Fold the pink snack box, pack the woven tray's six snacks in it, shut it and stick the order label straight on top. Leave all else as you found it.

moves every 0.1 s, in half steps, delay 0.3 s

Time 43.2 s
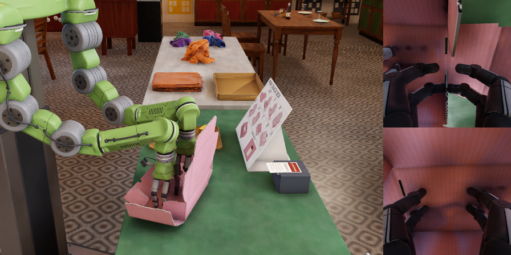C522 R479692557502600500532500595071t519456646i518543646m482544647r482456646e401635553 L495687592501600500532500595024t518520631i518480631m482492627r482508626e428639627

hold
R487506496r500508501
R487464496500498503500
R472432504
R444418516500498500500i500504500r500497500 L496504499
R417438529500498500500i500509499r500493499
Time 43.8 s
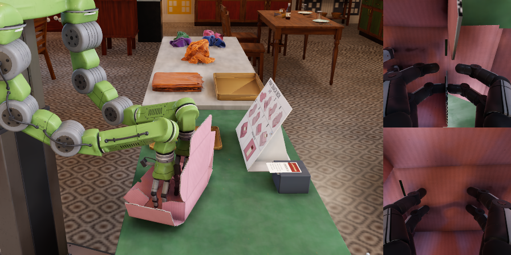C522 R477692557500600500532500595066t519456646i518538647m482544647r482461647e400635553 L495688592501600500532500595024t518520631i518480631m482492627r482508626e427639627

R411456542500500497500i500510499
R408476554501500493500
R409490562502500489500r500498500
R412500568502500486500
R413506569502502486500i500501500
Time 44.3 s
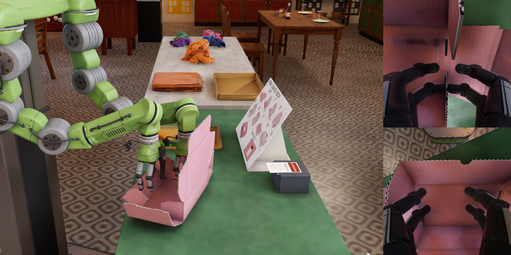C522 R462676563503600500531499595070t519456646i518542647m482544647r482457647e383635554 L495688592501600500532500595024t518520631i518480631m482492626r482508626e427639627

R438528560504502490500
R479566546503500494500
R516572524
R538540503500500497500
R542506490500500494500
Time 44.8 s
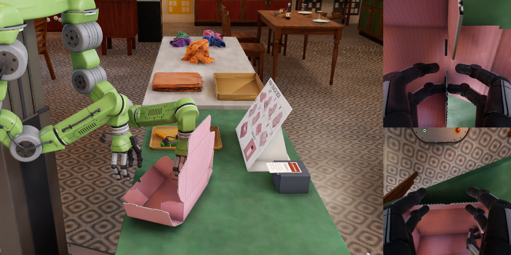C522 R443680579515599502531493595072t519456646i518544646m482544647r482456647e365643552 L495688592501600500533500595024t518520631i518480631m482492626r482508626e427639627

R531492491498500493500
R522486491497500492500m500501500
R525480491497500489500
R529480489498500490500
R531482491498502493500
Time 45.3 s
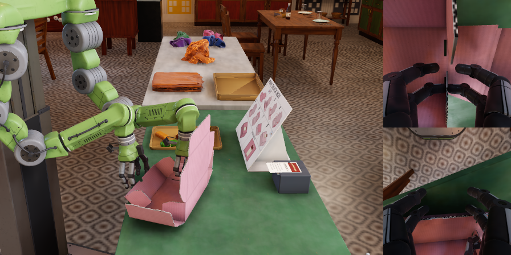C522 R451686580519598501531493595072t519456646i518544646m482543647r482456647e369644553 L495688592501600500533500595024t518520631i518480631m482492626r482508626e427639627

R531486491498502496500
R527492492
R524496492
R520500494
R513500495m500502500
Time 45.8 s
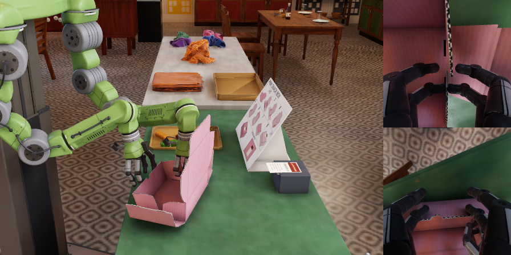C522 R459682577525597499531493595072t519456646i518544646m482543647r482456647e374644555 L495688592501600500532500595024t518520631i518480631m482492626r482508626e427639627

Re504494501
R501500499m500503500
hold
hold
Rm500504500 Lt500489506i500507503
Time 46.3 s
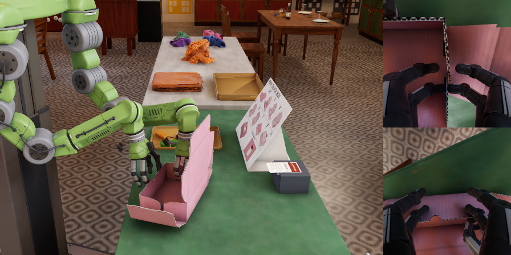C522 R462682576525597499531493595072t519456646i518544646m482543646r482456647e376643555 L495688592501600500532500595024t518520631i518480631m482492626r482508626e427639627

Li500511497
Lt500482497i500513493
Lt500478488i500513492
Lt500478487i500512492
Rm500504501 Lt500479486i500512492
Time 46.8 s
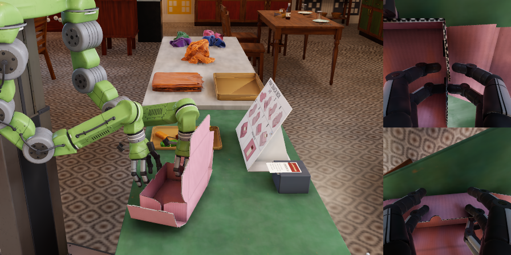C522 R462682576525597499531493595072t519456646i518544646m482543646r482456647e376643555 L495688592501600500532500595007t518510636i518487631m482492626r482508626e427639627

Lt500479485
Lt501479485i500515491
Rm500505500 Lr500489494
Rm500504500 Lt501480485i500517490m500511493
hold
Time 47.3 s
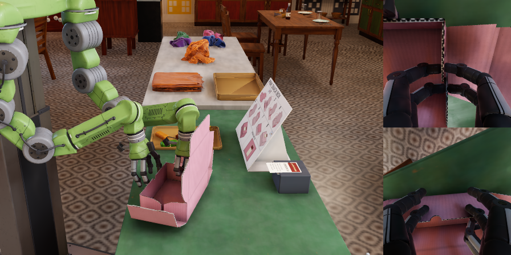C522 R462682576525597499531493595072t519456646i518544646m482544647r482456647e376643555 L495688592501600500533500595000t518499633i518485629m482492626r482508626e427639627

hold
R499500501
R497490497501500501500t500504495i500496495m500498496r500504495
R490460482503500508500t500508490i500491487m500491488r500509487
R483438459506498514500t500512486i500489485m500487485r500511485
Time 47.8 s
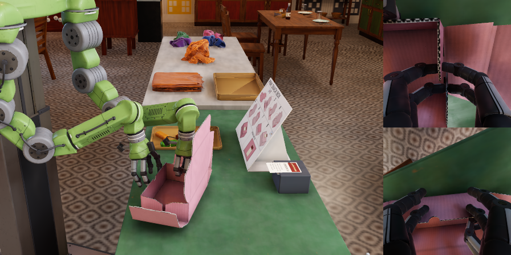C522 R462682576525597499531493595072t519456646i518544646m482545647r482456647e376643555 L495688592501600500533500594000t519496634i518483629m482492626r482508626e427639627

R489450427507496512500t500511489i500490489m500488488r500510489
R498472402509494508500i500490495m500489494r500510495
R502486390509494508500i500497499m500497498r500503499
R504486388509494505500t500502499i500495499m500496499r500505499
R508484389507496504500t500505500i500497500m500497500
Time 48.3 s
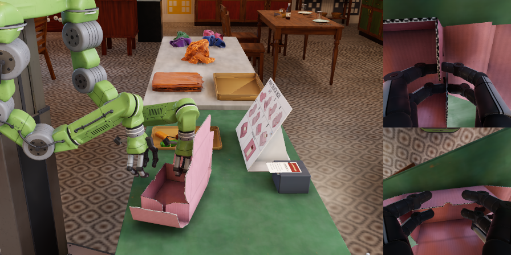C522 R461672562517598505529490595042t519471631i518529631m482529631r482471631e378638552 L495688592501600500533500595000t519495634i518482629m482492626r482508626e427639627

R514484392506498503500t500497503i500494498m500493498r500506498
R519482392504500501500t499500500i500499500m500499500r500501500
R521484393504500498500t500503498i500497499m500497499r500503499e538472462 Le501502499
R521486393504500496500t500510496i500492497m500492497r500508497
R519490392505500494500t500503500i500501501m500501501r500499501
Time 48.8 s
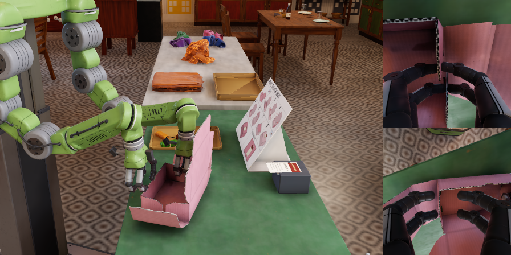C522 R464669534514598513526483595036t519471632i518523630m482523630r482477630e385634545 L495688592501600500533500595000t519495634i518482629m482492626r482508626e427639627

R515494391507502493500m500503501
R511502392508502494500
R501518397510502493500
R493538411510502493500
R490566441507500496500
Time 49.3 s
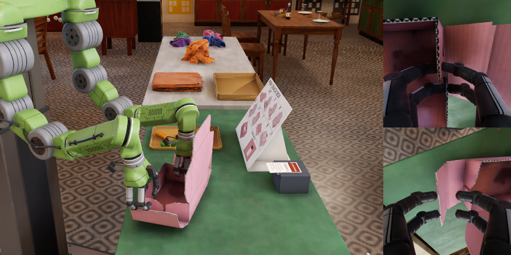C522 R468667506518596520525475594031t518477631i518523631m482523630r482477631e394628532 L495688592501600500533500595000t519495634i518482629m482492626r482508626e427639627

R492574471504500498500
R494548492
R497516500499502499500
hold
hold
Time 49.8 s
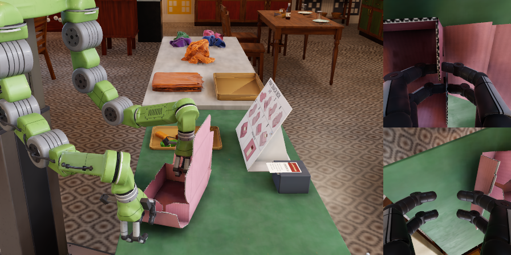C522 R467680492521594527525468592032t518476631i518524631m482524630r482476631e395631524 L495688591501600500533500595000t519495634i518482629m482492626r482508626e427639627

hold
hold
R497498503
R496496504
hold
hold
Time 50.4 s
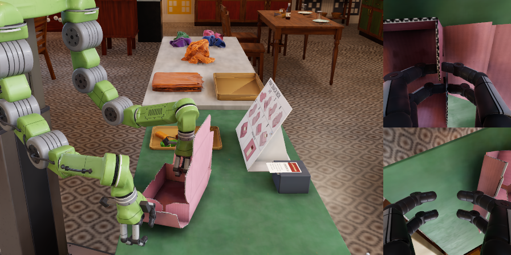C522 R467680492521594526525469592032t518476631i518524631m482524630r482476631e395631525 L495688591501600500533500595000t519495634i518482629m482492626r482508626e427639627

R500498506
R508498527
R517498549500498500500
R523498563
R525496567
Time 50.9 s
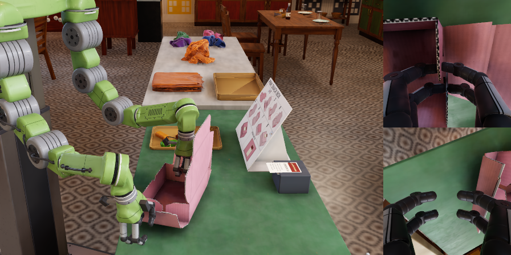C522 R467680494521594526525469592032t518476631i518524631m482524630r482476631e394632526 L495688591501600500533500595000t519495634i518482629m482492626r482508626e427639627

R524490577
R524482586
R521482586
R518488580i500501500
R516494573
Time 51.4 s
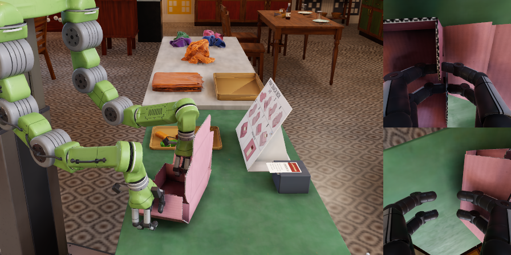C522 R474678513521594526524469592031t518476631i518523631m482524630r482476631e394634534 L495688591501600500533500595000t519495634i518482629m482492626r482508626e427639627

R516498570
R515502566i500502501
R513504559500500497500
R507514539496502493500i500504503
R502522518490504488500i500505503
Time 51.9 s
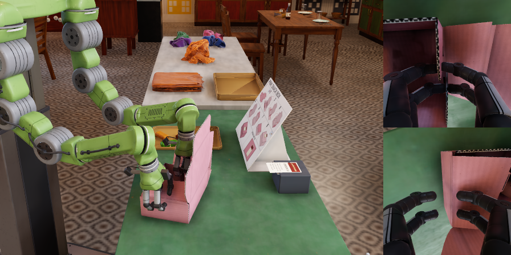C522 R479676531521594526524469592029t518476631i518521629m482524630r482476631e395635540 L495688591501600500533500595000t519495634i518482629m482492626r482508626e427639627

R499528504483504484500i500505503
R497528500478506482500
R499524499478506482500
R499520499481504485500t500502499
R499516499484504485500i500499501
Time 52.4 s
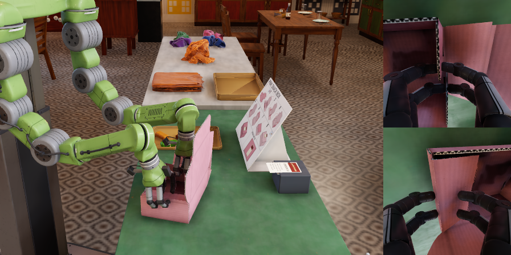C522 R480681536531594515524477594035t518475631i518526631m482524630r482476631e388640545 L495688591501600500533500595000t519495634i518482629m482492626r482508626e427639627

R497516497485504486500
R497510497490502490500t500502500i500498500
Ri500497499
R499502499i500497499
Rt501501500i500496499
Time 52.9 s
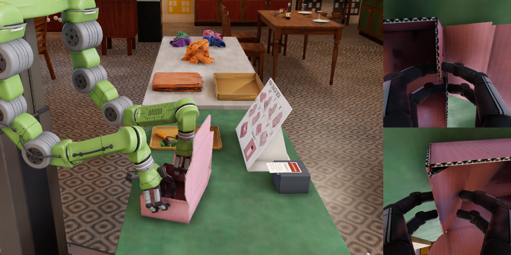C522 R480685535542591501525487596035t518476630i518527632m482524630r482476631e380644548 L495688592501600500533500595000t519495634i518482629m482492626r482508626e427639627

hold
R497506500494500497500t500499500i500499499m500495500r500505500
R499516499488500492500
R499522499484502488500r500505499
R497516497485502486500m500495500r500499500
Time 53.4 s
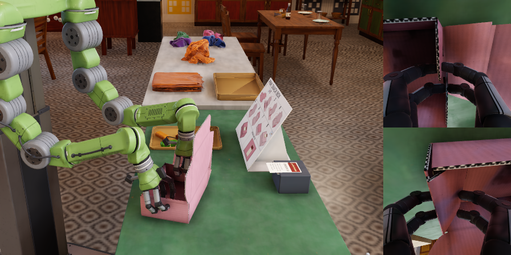C522 R480685535543590500525488596033t519476630i518525631m482523630r482477631e379644548 L495688592501600500533500595000t519495634i518482629m482492626r482508626e427639627

R497510494488500483500m500498500r500501500
R497508494490500485500t500507497i500488495m500491495r500511495
R497510494490502485500t500514493i500478489m500482489r500521488
R496510493490500485500t500518490i500472483m500476483r500526482
R497508492491500486500t500512494i500476486m500478486r500524485
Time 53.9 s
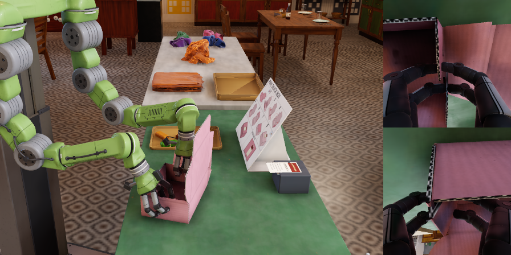C522 R480689534553584490525496597033t518477630i518525630m482517630r482481630e372646550 L495688592501600500533500595000t519495634i518482629m482492626r482508626e427639627

R498508496495500490500t500508497i500484491m500481487r500521487
R501512499497500494500t500505500i500490496m500483489r500517490
R500516500t500502501i500493498m500486491r500514492
R500518500t500500502i500497501m500490494r500511495
Rt500497502i500502503m500494496r500507497
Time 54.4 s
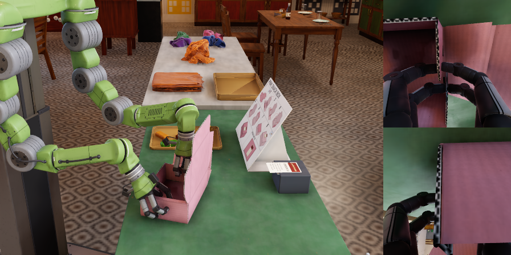C522 R480690532561578484525500597007t518488624i518511624m482510627r482488626e366648551 L495688592501600500533500594000t519495634i518482629m482492626r482508626e427639627

Rt500496503i500505504m500497499r500504500
Rt500495502i500508503m500499500r500502500
Rt500499504i500503504m500505505r500497505
Rt500505503i500498503r500496504
R500512500i500497502
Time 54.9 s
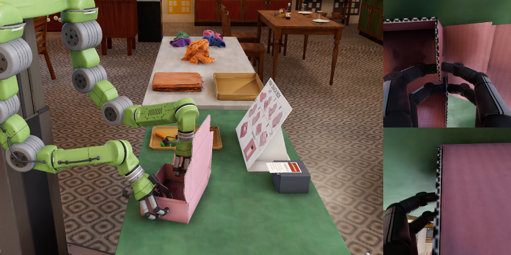C522 R481691532561578484525500597015t518484628i518515628m482510626r482488627e366648551 L495688592501600500533500594000t519495634i518482629m482492626r482508626e427639627

R500514500t500501500i500500499m500500501r500500501
R500518500t500501498i500497498m500496498r500505498
R500524500t500504497i500493496m500492496r500509496
R499530499t500506496i500491495m500490494r500510494
R499534499m500493496r500508495
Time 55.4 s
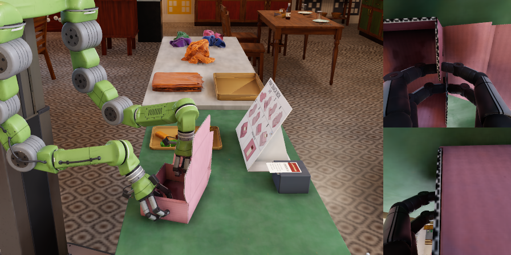C522 R481692532560579485525500597013t518487630i518515630m482514630r482486630e367648551 L495688592501600500533500594000t519495634i518482629m482492626r482508626e427639627

R499534501498500496500t500506498i500495498m500493497r500509496
R499534501
Rt500505498
hold
hold
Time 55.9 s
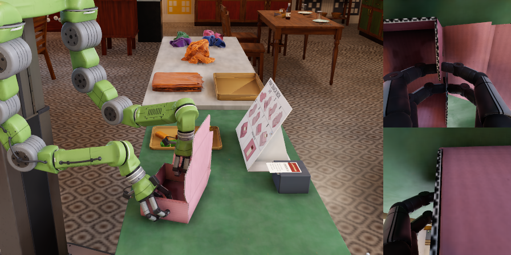C522 R481692532559579484525500597005t518489629i518510628m482510628r482489629e368648551 L494688592501600500533500595000t519495634i518482629m482492626r482508626e427639627

R499530501 Lt500491493i500511496m500506497r500494497
R499526501 Lt500500499i500501500m500501500r500499500
R499524501 Lt500501500i500499500m500499500r500501500
Lt500502500m500498500r500502500
Ri500496498m500494497r500508497 Lt500502500i500498500m500497500r500503500
Rr500507497 L503494500t500503500i500498500m500497500r500503500
Rt500504498 L503454500t500516499i500491501m500490502r500510502
L502414504497498500500t499522499i500486505m500484503r500516503
L505406524487494499500t499521497i500488504m500486503r500514503
L510422551479490496500i500494501m500492502r500508502
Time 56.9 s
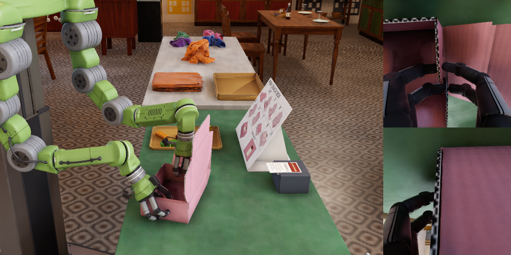C522 R481692532559579484525500597005t518489629i518510628m482510628r482489629e367648551 L494687592501600500533499595005t519500634i518479629m482489627r482511626e428638627

L517446576476488497500i500500497m500498501r500502501
L521464591476490497500t500502499i500503497m500501501r500499501
L526480604476494497500i500504499
L529494609479498496500i500504500
L529514607483498498500i500505500
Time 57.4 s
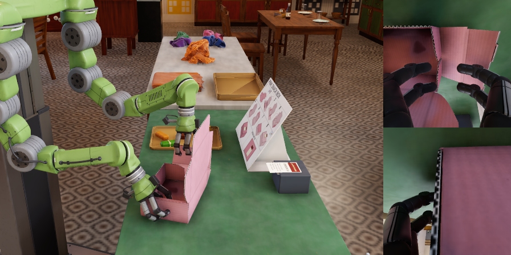C522 R481692532559579484525500597005t518489629i518510628m482510628r482489629e368648551 L497668603504599486526513596040t518523631i518468631m482475630r482525630e427635635

L529534598486498500500i500505500
L521562569490498502500i500504500
L511578538494500500500
L503558514
hold
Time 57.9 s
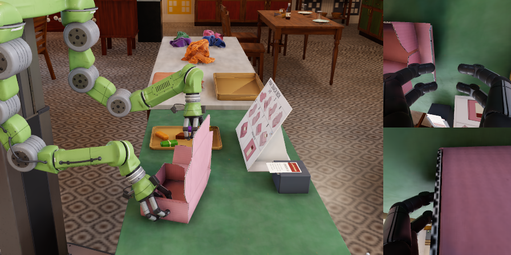C522 R481692532559579484525500597005t518489629i518510628m482510628r482489629e368648551 L503670629506595469524529593034t518524631i518474631m482476631r482524631e428638646

hold
hold
L501502499
hold
L498502484
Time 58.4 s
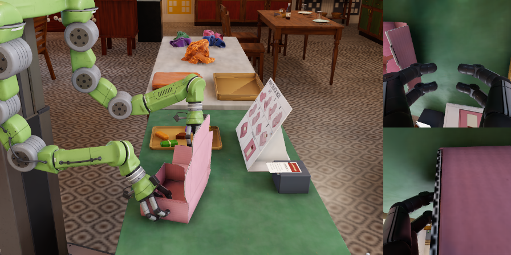C522 R481692532559579484525500597005t518489629i518510628m482510628r482489629e368648551 L504679632506594467524531592032t518524631i518476631m482476631r482524631e426641647

L493502458499500501500
L487504438
L487504433
L484500427
L480488416
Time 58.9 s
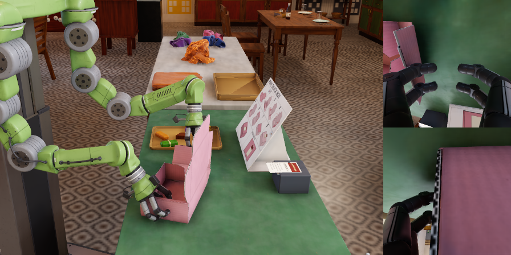C522 R481692532559579484525500597005t518489629i518510628m482510628r482489629e368648551 L503680625506594467524531592032t518524631i518476631m482476631r482524631e425641645

L479482412
L480486416
L481494424
L484496430499500501500
L485500434
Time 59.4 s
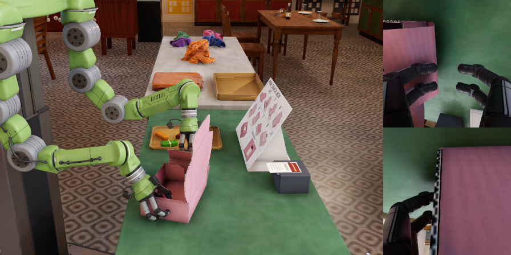C522 R481692532559579484525500597005t518489629i518510628m482510628r482489629e368648551 L498677605506594467524531592031t518524631i518477630m482476631r482524631e422642639

L485504437i500498501
L487510449501498496500
L493520472502496489500i500495503
L498528490505494480500i500494503
L501530501509494476500i500495503
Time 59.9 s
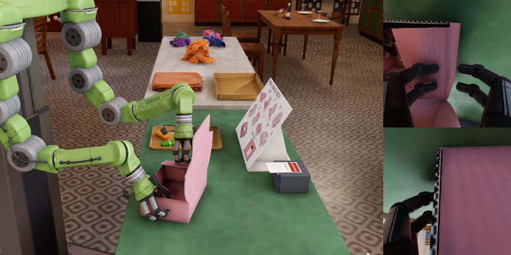C522 R481692532559579484525500597005t518489629i518510628m482510628r482489629e368648551 L493677588506594467524531592029t518524631i518479628m482476631r482524631e422643635

L502528504511496474500i500496503
L502522504509496476500
L502518504508496477500
L502518504509496478500i500501501
L503516503508498483500i500502500
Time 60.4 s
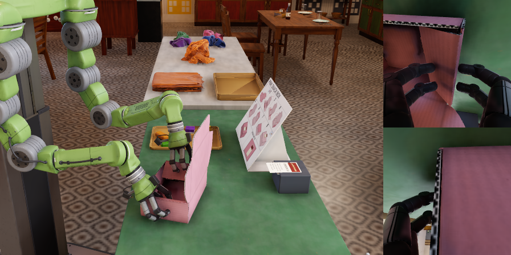C522 R481692532559579484525500597005t518489629i518510628m482510628r482489629e368648551 L494683588526593474525520595036t518524631i518473632m482476631r482524631e412647636

Li500503500
Li500504500
Li500504499
Li500504499
Lt500498500i500503499m500502500r500498500
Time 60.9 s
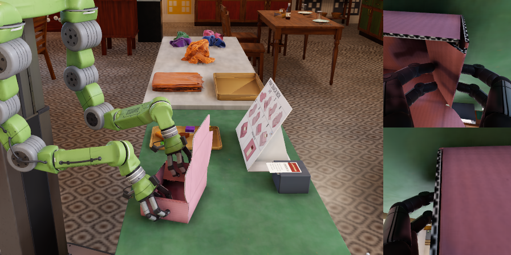C522 R481692532559579484525500597005t518489629i518510628m482510628r482489629e368648551 L494685588536591479525513596035t518524631i518473632m482476631r482524631e407649638

L503512503504500493500t500496500i500502498m500505500r500495500
L504520504508498486500t500496500m500505500
L503522506508498480500t500497500m500505500r500495500
L502516504505498480500t500498500m500505500r500495500
L502514507502500480500t500498500i500500501m500504500r500495500
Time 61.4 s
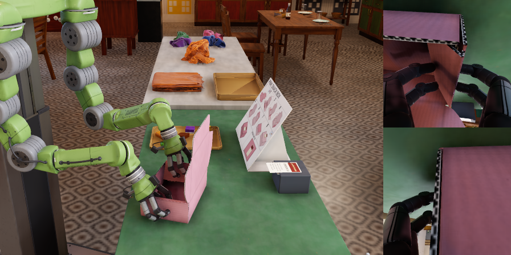C522 R481692532559579484525500597005t518489629i518510628m482510628r482489629e368648551 L494687589541589481525509596031t518521631i518474631m482480631r482521631e405649638

L503512508501500482500t500498500i500500501m500501500r500497500
L503514508502500483500t500497500i500501500
L503514508502498483500t500497499i500501499m500501499
L504516507501500487500t500496497i500511496m500511495r500491496
L507518507501500493500t500491493i500522490m500521488r500482489
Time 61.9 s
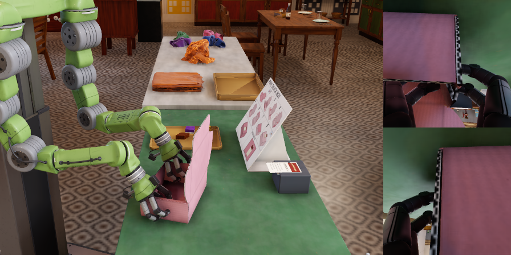C522 R481692532559579485525500597005t518489629i518510628m482510629r482489629e368648551 L495689590555582483526502597029t518518631i518472631m482480631r482515630e398651642

L507520507t500486490i500529483m500528481r500476482
L506520505t500490494i500523487m500525484r500480486
L502516504500500500500t500495498i500514493m500519488r500484491
L499514501t500499501i500506498m500515491r500488495
Lt500502502i500501500m500511494r500492498
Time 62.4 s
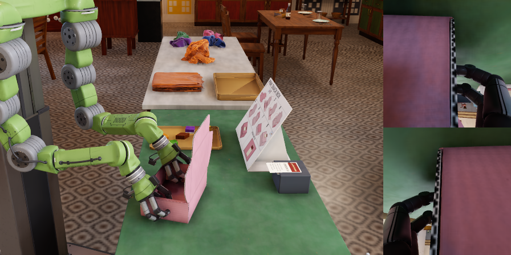C522 R481692532559579484525500597005t518489629i518510628m482510628r482489629e368648551 L496691591561578484525500597007t518509624i518486626m482487628r482509625e396652644

Lt500504503i500497502m500508496r500495500
Lt500505503i500495503m500505498r500498501
Lt500503501i500498500r500497499
L501516501t500501500i500500499m500505497
L501518501
L501520501
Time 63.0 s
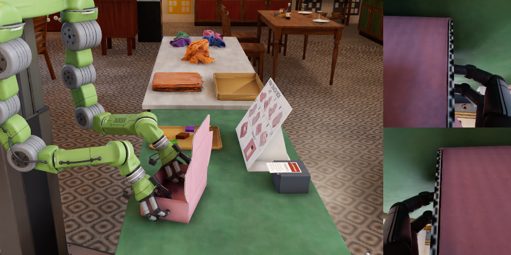C522 R481692532559579484525500597005t518489629i518510628m482510628r482489629e368648551 L496691590560578484525500597013t518513628i518483628m482487628r482509627e396652644

hold
R503502500500500500500 L503502500500500500500m500505498
hold
Lr500496499
hold
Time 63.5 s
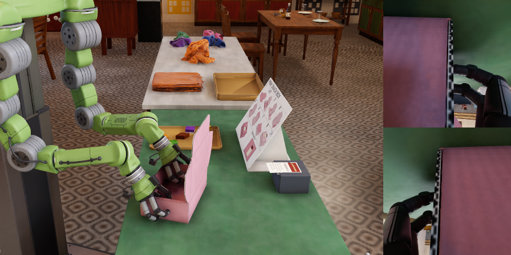C522 R480692532558580485525500597006t518489629i518510628m482510629r482489629e368648550 L496691591559579484526501597013t518513628i518484627m482487628r482509627e396652644

hold
hold
Ri500496498m500495498r500506497 L496522502500498497500
L494536503501498496500
L492540503
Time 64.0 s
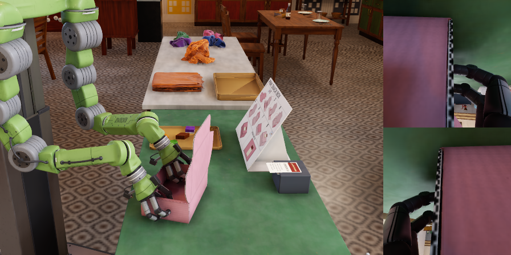C522 R481692532559580485525500597005t518489629i518510628m482510629r482489629e368648551 L496691590560579484526501597013t518513628i518484627m482487628r482509627e396652644

Ri500497498r500506498 L493542504
Rt500503499
Rm500496498r500505498
L495536506500498492500
hold
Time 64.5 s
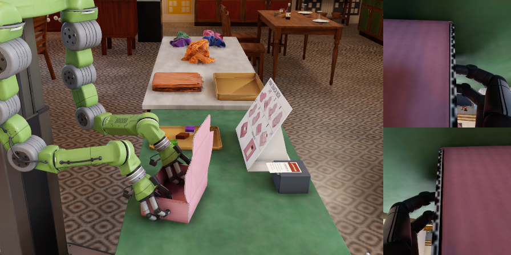C522 R481692532559579484525500597006t518489629i518511629m482510629r482489629e368648551 L496693590558580484526501597013t518513628i518484627m482488628r482510628e397651643

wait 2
R501466501 L497500506
R502432504i500497499 L496466510
R511424521500496497500m500496498r500504498 L499444524498494487500
R513444545500492500500t500503498i500498499 L496446545498490490500
R521466572500488500500i500498498r500502499 L492468575500486494500
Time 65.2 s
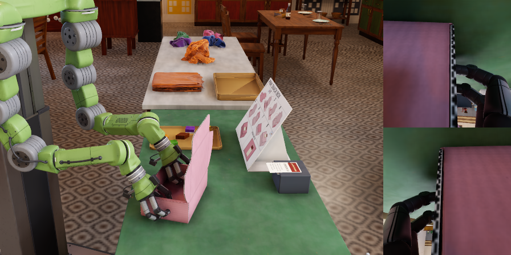C522 R481688532559579485525500597006t518489630i518511629m482511629r482490629e368647551 L495692591557581485526500597013t518513628i518484627m482488628r482509628e396652644

R527484591500484500500m500496498 L494486594500484497500
R533496599500482500500t500503498 L495498602500482497500
R533498599503482500500 L496502603500482497500
R533500599503482500500m500495498r500503499 L495502602501480499500r500495497
R531500598503482500500t500504497 L492500602501480499500
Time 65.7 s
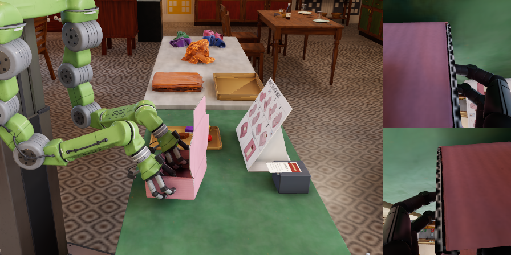C522 R486678548561579490515501599006t518488630i518510628m482511629r482489629e374646552 L495683607562578490516500599013t518513628i518484627m482488628r482510629e388651648

R528500595501482501500i500498499 L492502599501482499500
R527508585500484500500 L494512591501484499500
R517540555501490499500 L498540558501488499500
R506568520 L499568521
R499566499 L499564501
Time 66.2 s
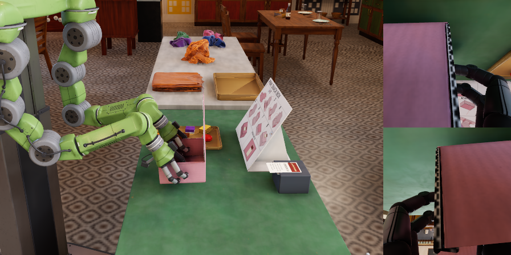C522 R495679573561579500500501600006t518488630i518510628m482511629r482490629e384644556 L494684634563577499500501600013t518513628i518484627m482488628r482510629e379650647

R496540496 L497540497
R494522497
L494536503
R501502501r500505497 L495534506
hold
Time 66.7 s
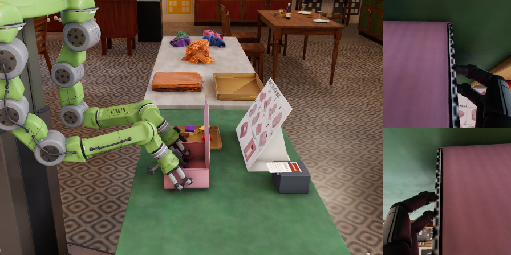C522 R496691578561579502497500600006t518489630i518510628m482510629r482489630e384646557 L494692638562578502496500600013t518513628i518484627m482488628r482510628e380650646

hold
hold
Rt500504498m500495497r500505498 L501502501500500500500
hold
hold
